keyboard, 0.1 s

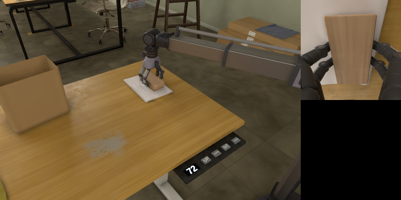R 11 666 1042, 0 100 0, 82 0 58, 68, tips 18 -41 145, 18 43 146, -18 43 146, -18 -40 146. Camera 1515, 1 61 79, 100 -1 0

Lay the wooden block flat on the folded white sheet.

> r1 z10 thumb 0 -7 1 index 0 5 0 middle 0 5 0 ring 0 -8 1
